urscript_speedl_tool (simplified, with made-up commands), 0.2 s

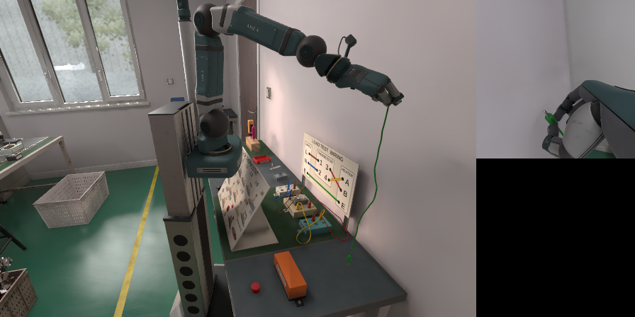R 371 116 565, 74 66 13, 16 2 -99, 1, tips 17 35 106, 18 58 108, 6 45 63. Base. Camera 1491, -2 40 92, 100 4 0

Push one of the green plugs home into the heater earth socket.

speedl(in_tool([0.000, 0.000, 0.000, 0.00, 0.00, 0.00]), a=5)
rq_move(254)
set_thumb([0.000, 0.000, 0.000])
set_index([0.000, 0.000, 0.000])
set_middle([0.000, 0.000, 0.000])
set_base([0.000, 0.000, 0.00])
